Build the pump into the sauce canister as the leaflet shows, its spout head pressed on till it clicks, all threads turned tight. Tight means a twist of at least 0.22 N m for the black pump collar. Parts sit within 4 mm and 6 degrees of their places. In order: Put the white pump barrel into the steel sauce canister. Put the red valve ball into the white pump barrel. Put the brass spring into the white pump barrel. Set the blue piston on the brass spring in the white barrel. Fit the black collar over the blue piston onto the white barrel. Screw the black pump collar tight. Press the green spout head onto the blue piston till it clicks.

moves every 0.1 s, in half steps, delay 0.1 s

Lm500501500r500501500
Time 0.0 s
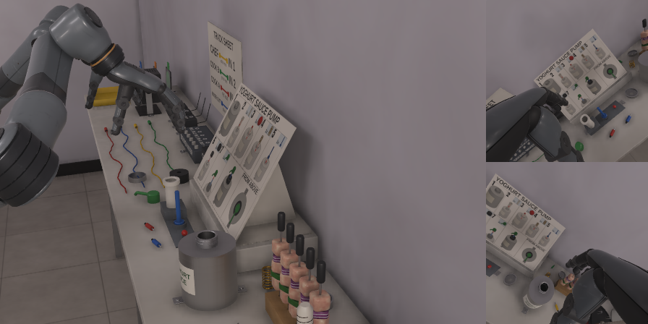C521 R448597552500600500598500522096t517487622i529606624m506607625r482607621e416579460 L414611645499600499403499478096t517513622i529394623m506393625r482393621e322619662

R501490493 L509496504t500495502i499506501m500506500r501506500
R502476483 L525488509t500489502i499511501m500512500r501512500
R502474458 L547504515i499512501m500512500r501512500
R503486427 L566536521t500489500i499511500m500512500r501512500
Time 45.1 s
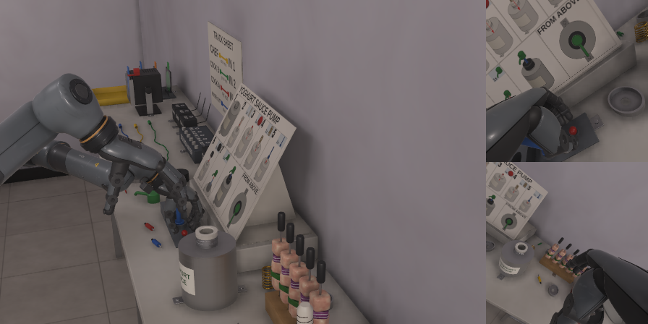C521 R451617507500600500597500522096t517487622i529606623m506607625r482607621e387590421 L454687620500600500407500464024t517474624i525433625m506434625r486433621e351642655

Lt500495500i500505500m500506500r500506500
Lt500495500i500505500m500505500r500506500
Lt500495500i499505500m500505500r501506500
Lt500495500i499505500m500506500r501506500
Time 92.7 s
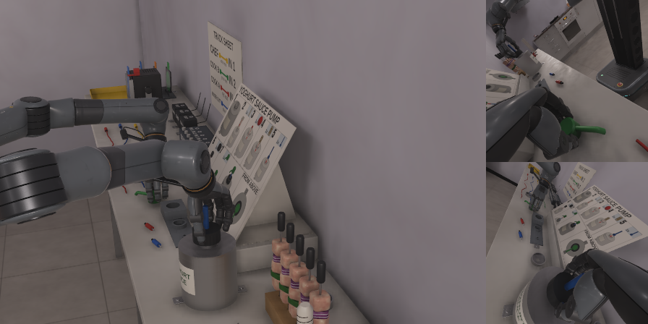C521 R473655555500600500547500588049t515515623i527581625m506580624r485573621e418583459 L428689680500600500485500599026t517476623i525433625m506434625r486441621e358622657

R496500502500568500500
R496500505500568500500e501498511 L498500501
R496500505500578500500
R496500505502594499500
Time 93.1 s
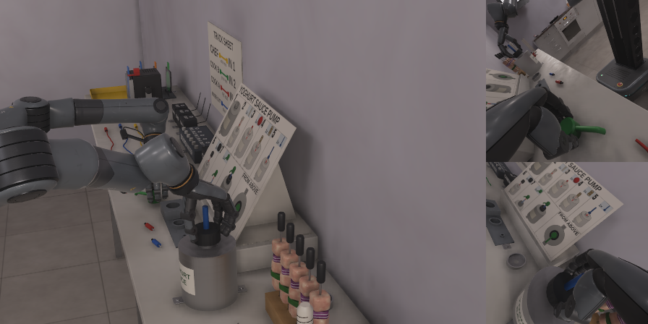C521 R473655554499600500586501552049t516515624i527581625m506580625r485573621e418580462 L427689680500600500485500599026t517476623i525433625m506434625r486441621e357622657

R497500506499602498500
R499500507500600500500
R499500507500600500500e508490594
R501500506499602498500
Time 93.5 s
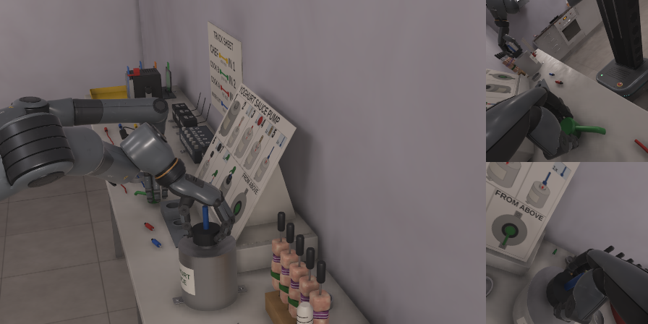C521 R472655555499600501598501478049t515515624i527581625m506580625r485573621e420578477 L427689680500600500485500599026t517476623i525433625m506434625r486441621e357622657

R502500508499602498500
R501500506500600500500e498514599
R501500506498568501500
R501500506498526501500t508532492
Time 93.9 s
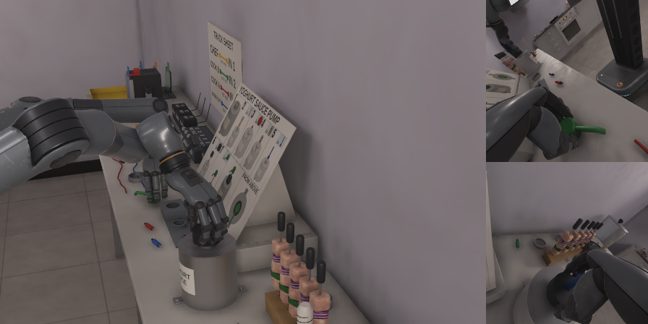C521 R472655555500600500563500422049t515515624i527581625m506580625r485573621e420580496 L427689680500600500485500599026t517476623i525433625m506434625r486441621e357622657

R502500504500506500500 L502500499
hold
R501500502
hold
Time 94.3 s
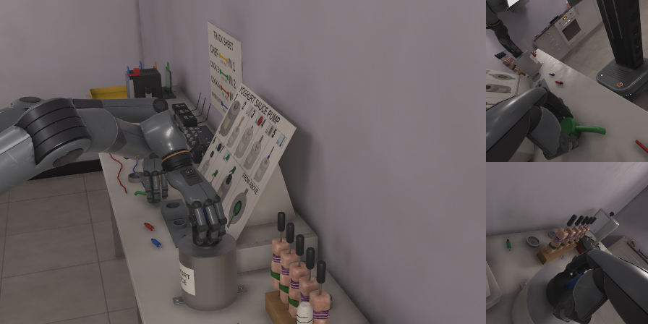C521 R472655555500600500561500421049t517515624i527581625m506580625r485573621e420580496 L427689680500600500485500599026t517476623i525433625m506434625r486441621e357622657

hold
hold
R500500500
hold
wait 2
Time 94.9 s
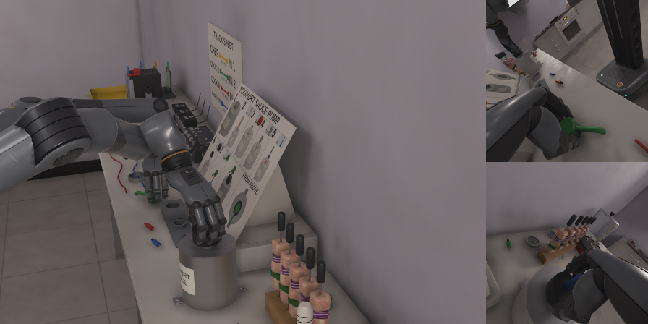C521 R472655555500600500561500421049t518515624i527581625m506579625r485573621e420580496 L427689680500600500485500599026t517476623i525433625m506434625r486441621e357622657

hold
R500500500
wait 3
R502500504t502522496i499486499m500493499
R503500505t500505500i500497500m500498500
Rt500499500i500501500m500501500r500501500
R504500503502492499500t501498500i500501500m500501500r500502500
